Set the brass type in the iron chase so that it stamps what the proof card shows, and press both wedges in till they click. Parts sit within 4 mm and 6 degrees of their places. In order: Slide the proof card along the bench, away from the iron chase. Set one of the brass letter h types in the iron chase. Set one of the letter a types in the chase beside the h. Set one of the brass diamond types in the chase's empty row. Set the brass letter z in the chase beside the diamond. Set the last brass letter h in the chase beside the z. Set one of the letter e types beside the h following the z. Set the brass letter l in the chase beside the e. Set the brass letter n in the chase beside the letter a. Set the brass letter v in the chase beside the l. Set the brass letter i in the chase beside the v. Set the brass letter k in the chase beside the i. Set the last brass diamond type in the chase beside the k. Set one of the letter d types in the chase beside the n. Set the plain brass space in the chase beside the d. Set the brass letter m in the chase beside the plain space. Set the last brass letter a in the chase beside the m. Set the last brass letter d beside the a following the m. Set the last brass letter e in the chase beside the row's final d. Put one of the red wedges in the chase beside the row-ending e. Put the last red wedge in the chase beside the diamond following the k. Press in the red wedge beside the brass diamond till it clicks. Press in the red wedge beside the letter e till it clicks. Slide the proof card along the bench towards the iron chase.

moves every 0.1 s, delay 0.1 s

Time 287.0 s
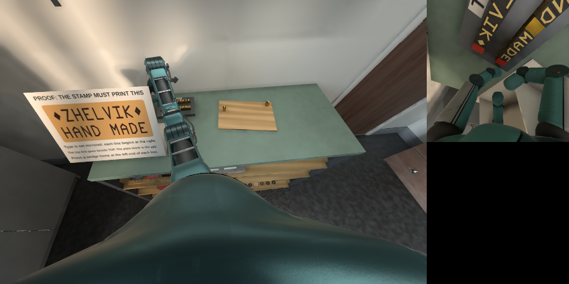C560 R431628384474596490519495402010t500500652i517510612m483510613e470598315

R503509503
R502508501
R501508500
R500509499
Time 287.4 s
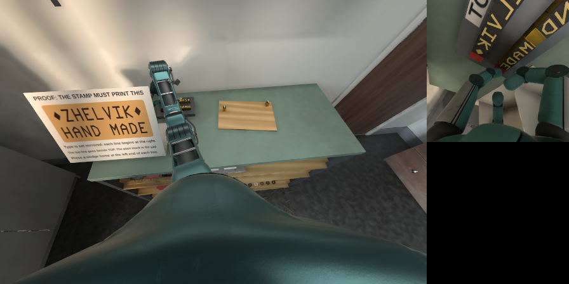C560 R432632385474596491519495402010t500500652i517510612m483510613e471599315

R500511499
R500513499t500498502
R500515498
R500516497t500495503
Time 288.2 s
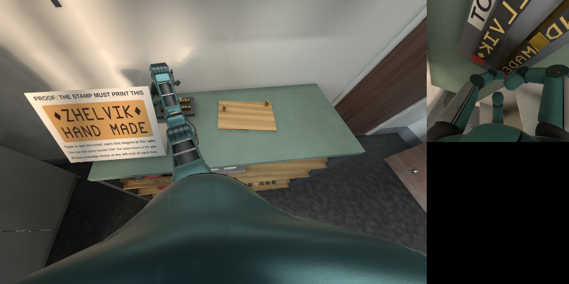C560 R431633386473596492519497402013t500505649i517510612m483510613e471600315

R500502496t500491506
R499496497t500491506
R498491497t500491505
R496488497
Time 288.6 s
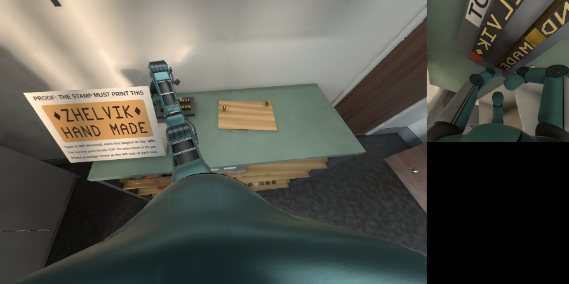C560 R432631385474596491519495402011t500497654i517510612m483510613e471599315

R494486496t500501499
R494488495t500505497
R496493497t500506497
hold
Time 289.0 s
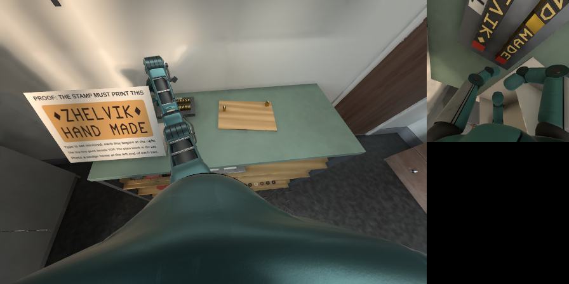C560 R430627383474596491519495402012t500497654i517510612m483510613e470598315

hold
hold
R502504502
R504507503
R506510504
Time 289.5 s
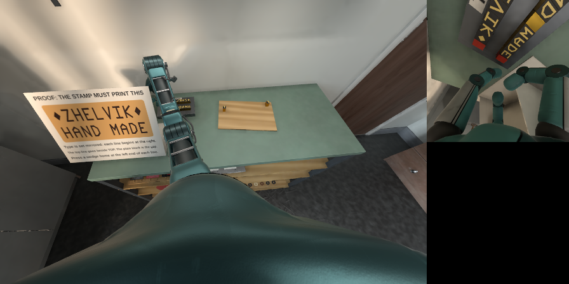C560 R430627383474596491519495402010t500500653i517510612m483510613e470598315

R506511504
R504510502
R501508501
R500508500
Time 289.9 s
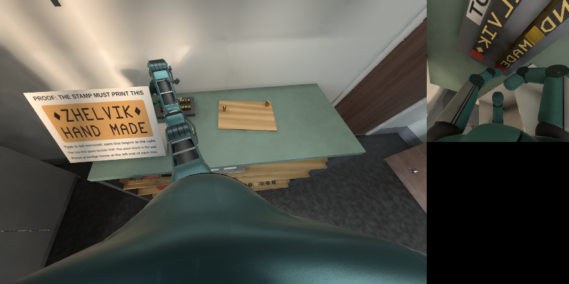C560 R432631384474596490519495402010t500500653i517510612m483510613e471599315

R500509500
R500512499
R500516498
R500518498t500497502
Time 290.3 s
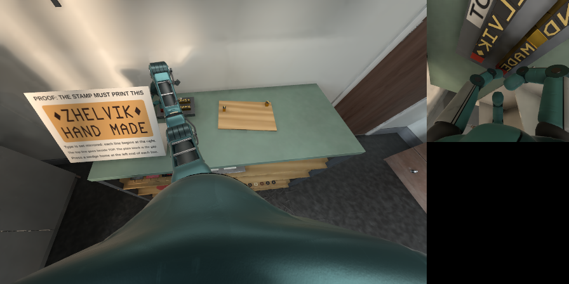C560 R431633386474596492519497402011t500503651i517510612m483510613e471600315

R500519497t500495503
R501519496
R501517495
R501513495t500492506
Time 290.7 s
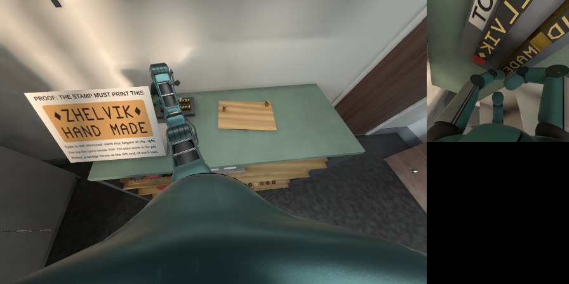C560 R431634387473596493519498402013t500505648i517510612m483510613e471600315

R501508495t500491506
R501501495t500491506
R500496496t500490506
R498491497
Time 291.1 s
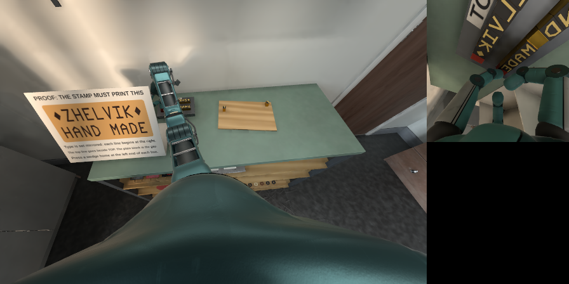C560 R431632385474596491519496402010t500501652i517510612m483510613e471599315

R496486497
R495485496t500502499
R494488495t500505497
R495494497t500506497
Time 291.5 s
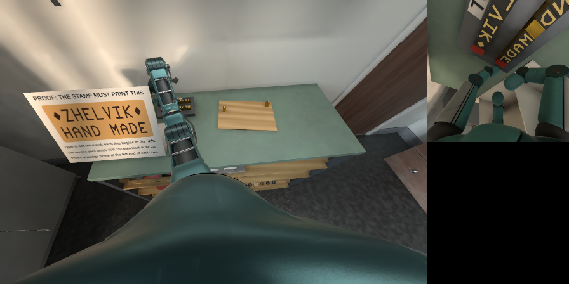C560 R430628383474596491519495402013t500494656i517510612m483510613e470598315

R498498499
hold
hold
R503494501499500502500
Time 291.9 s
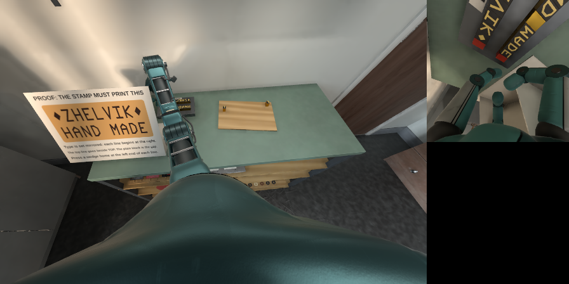C560 R429626383474596491519495402010t500500653i517510612m483510613e469598315

R508488502500502504500
R519484505501504508500
R529484507502506510500
R537480509506508508500
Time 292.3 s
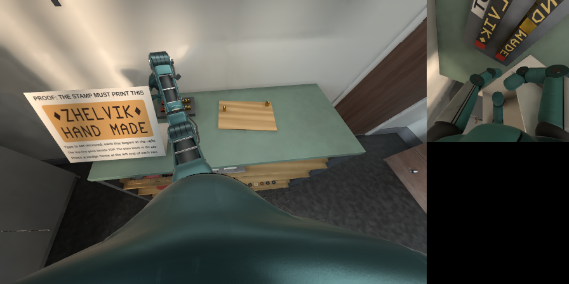C560 R434621384466594492515497401010t500500653i517510612m483510613e473598316

R539477509509508503500
R534478507509507499500
R528482506508506498500
R520488504506505498500
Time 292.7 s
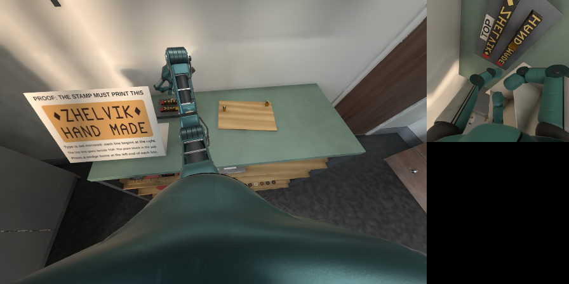C560 R449612388463592508504510401010t500500653i517510612m483510613e481602316

R514492503504504498500
R507495502502502499500
hold
hold
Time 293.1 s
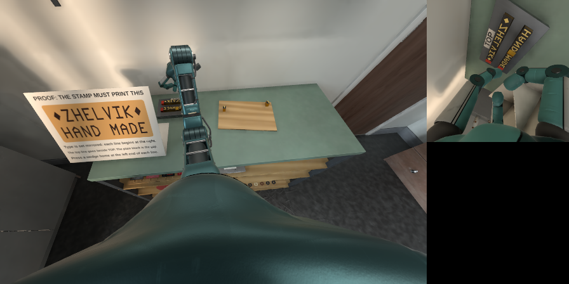C560 R454609389465592514500515401010t500500653i517510612m483510613e484603316

hold
Rt500496502i501501505m499501504
Rt500477507i509505522m491505521
Rt500445508i530517538m470517538
Rt500434502i544526535m456526535
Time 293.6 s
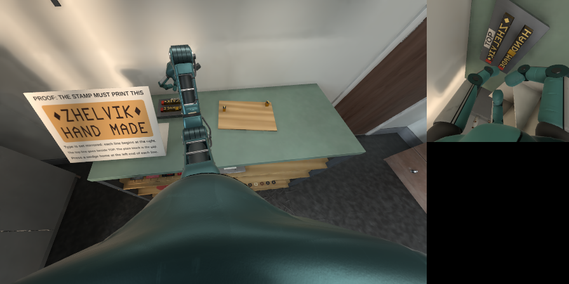C560 R454609389465592514500515401023t500488657i521512625m479512625e484603316

Rt500443495i547527519m453527519
hold
Rt500482494
Rt500491496i505503499m495503499
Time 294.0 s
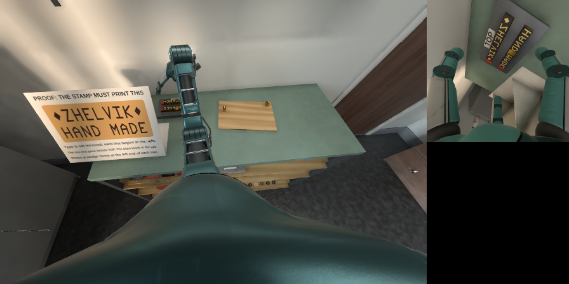C560 R454609389465592514500515401142t500423656i570540653m430540653e484603316

hold
R501500498t500504499i496497500m505497500
R501499495498500502500t500511500i490494500m511494500
R502498491497499503500t500513500
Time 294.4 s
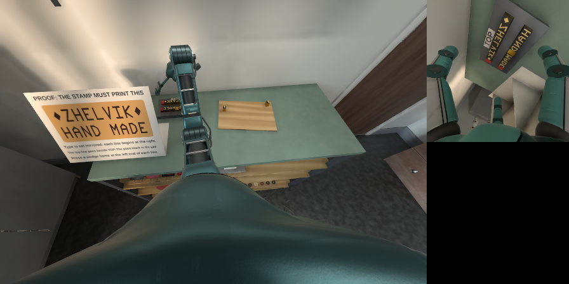C560 R454609389465592514500515401145t500419653i570540653m430540653e484603316

R503497488496498504500t500510500i491495500m509495500
R503497485494498505500t500506500i491495500m510494500
R504497481493498506500t500504500i491495500m510494500
R505496478492497507500t500504500i491495500m510494500
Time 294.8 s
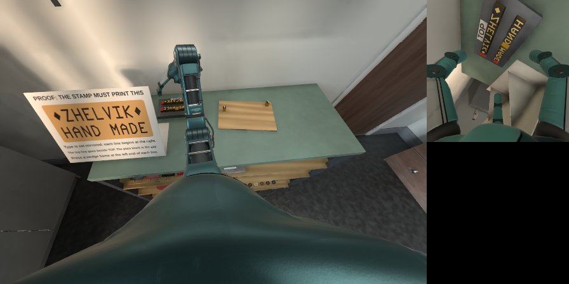C560 R455608383458591507501508400117t500432653i558534653m443533653e486604316

R505495476491496507500t500506500i491495500m510494500
R505494476491496508500t500507500i491495500m510494500
R505494475492497508500t500508500i491495500m510494500
R505495475492497508500t500509500i490494500m510494500
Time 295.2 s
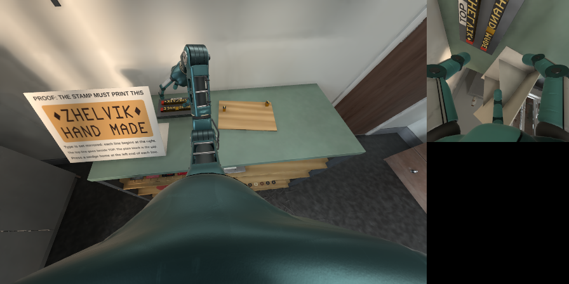C560 R457605373448585494506497400095t500439653i548528653m455526653e491605315

R504495474492497509500t500509500i490494500m510494500
R503496475492498510500t500508500i490494500m511494500
R502497475493499511500t500508500i489494500m505497500
R501499476493500512500t500511500i495497500m505497500
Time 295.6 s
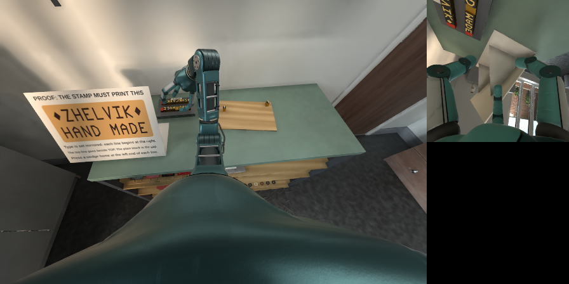C560 R458603361438577484510488401071t500449653i537521653m467519653e496609313

R500501479493502513500t500512500i495497500
R498502482493503513500t500512500
R497503484494504513500t500502499i493496498m505497498
R497504486494504512500t500502500i499499500m501500500
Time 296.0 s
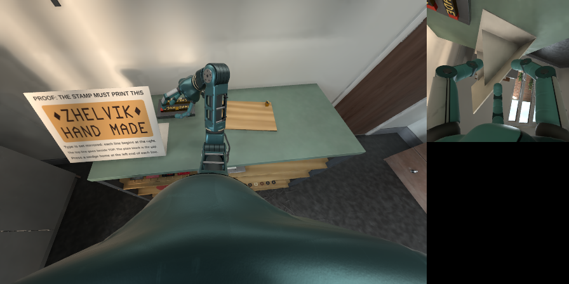C560 R457603353424562480510481402055t500463653i531518653m470517653e500615308

R497505488494505512500t500502500
R496505489494505512500
R496505489494505512500
R496505490493505512500
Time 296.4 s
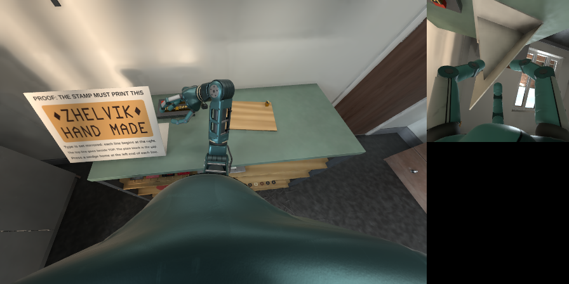C560 R455605347413546482507474404052t500465653i529517653m471517653e502623299

R496505490493505512500
R496505491493505512500
R497504491492505512500
R497504491492505512500
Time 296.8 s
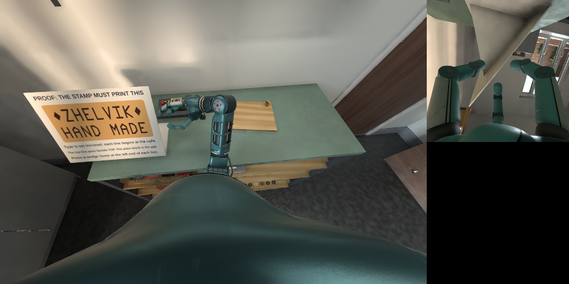C560 R453606344405528485505465406052t500465653i530517653m471517653e503629290

R497504491492505511500
R497503492493504510500
R498502494493504510500
R499502495494504509500
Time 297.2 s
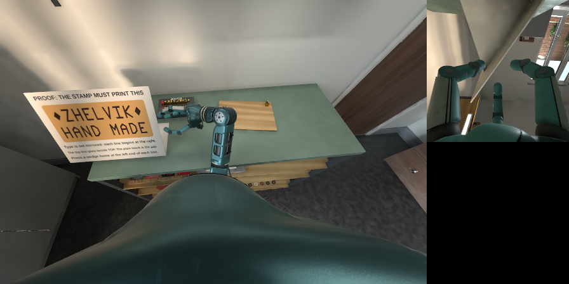C560 R452607340401512489505456410052t500465653i530517653m471517653e502634281

R500501495495503507500
R500500496497502505500
R499501497498501503500
R499501499498501502500
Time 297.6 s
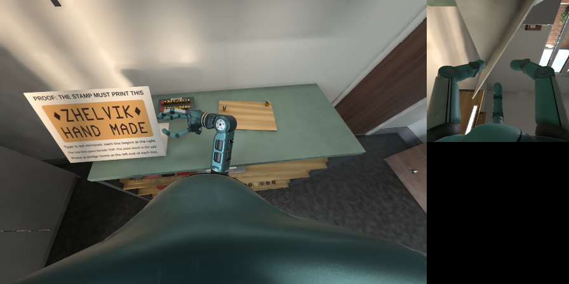C560 R452607339400501493506451413052t500465653i530517653m471517653e502637275

hold
hold
R493500499
R485500498
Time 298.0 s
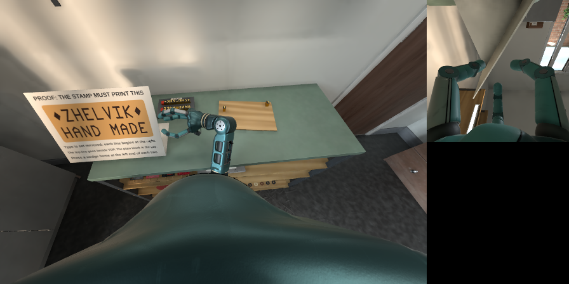C560 R451607338400500493506450414052t500465653i530517653m471517653e502637274

R480500498
R480500499501500500500
R484500499
R488499499t500503500i497498500m503498500
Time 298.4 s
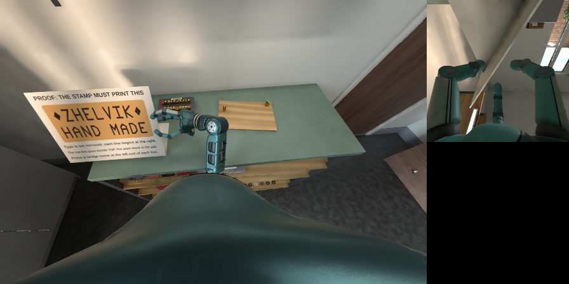C560 R443607338400500493506450413052t500465653i530517653m471517653e499637273

R492499499t500506500i495497500m505497500
R495500500
Rt500506500i495497500m505497500
Rt500506500i495497500m505497500
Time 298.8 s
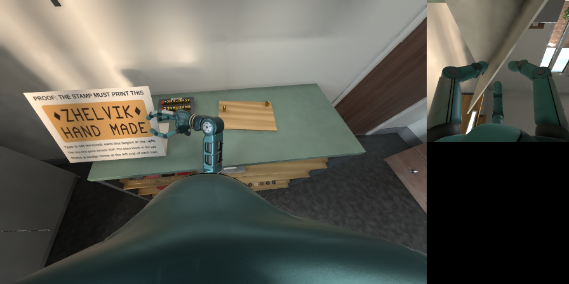C560 R440607338400500493506451413042t500471653i525515653m475515653e498638273

Rt500505500i495497500m505497500
Rt500506500i495497500m505497500
R500500501t500505500i495497500m505497500
R500501501t500505500i495497500m505497500
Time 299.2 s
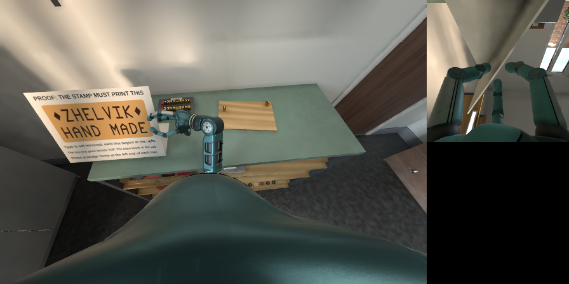C560 R440607338400500493506451413029t500478653i520511653m480511653e498638273

Rt500505500i495497500m505497500
Rt500505500i494497500m505497500
Rt500505500i494497500m505497500
R500500501t500505500i494497500m505497500
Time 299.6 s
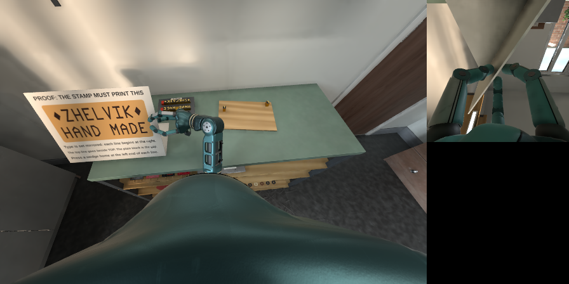C560 R440607338400500493506451413016t500483653i514508653m486508653e498638273

Rt500500499i494497499m505497499
Ri494497499m505497499
R500500500t500498500i494497500m505497500
Ri495497500
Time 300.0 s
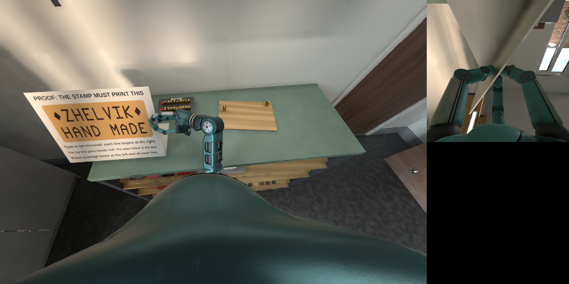C560 R440607338400500493506451413006t500485652i508504653m492505652e498637273

R500501501m504498500
Rt500507497i491495494m508495495
Rt500503500i497498499m504498499
Rt500505500i498499499
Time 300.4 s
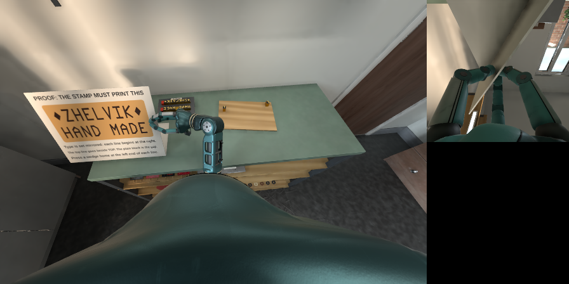C560 R440608338400500493506451413002t500486652i506503653m493504653e498637273

R500500501t500506497i488493493m511494493
Rt500514492i478487484m521488485
Rt500520487i471483475m528484476
Rt500518488i472484476m527484477
Rt500518489i471484477
R502500500499500500500m527484478
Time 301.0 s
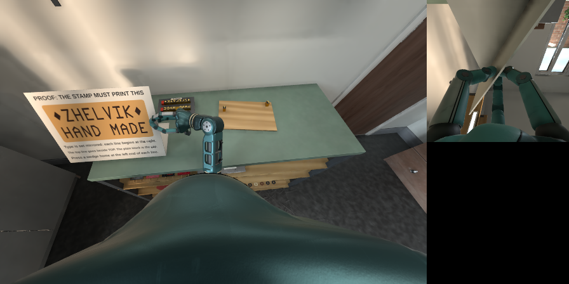C560 R440608339400500493506450413000t500489651i505503653m495503653e498637274

R503500500
R505500501
R507500501
R510500501
